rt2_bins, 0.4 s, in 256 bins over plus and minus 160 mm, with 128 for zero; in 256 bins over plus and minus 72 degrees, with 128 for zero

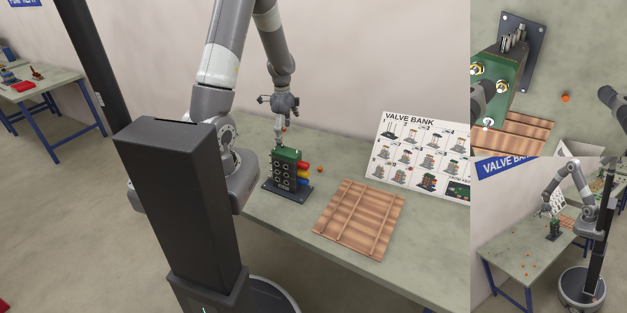R 511 -61 241, 1 0 -100, 100 4 1, 116, tips 0 -72 176, 30 125 157, 0 68 178, -30 125 157. Base. Camera -457 -360 860, 71 40 -59, 41 -90 -12

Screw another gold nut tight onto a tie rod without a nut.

0 117 126 136 128 128 149 106 128 137 128 128 128 128 128 114 128 128 128 128 128 128 128
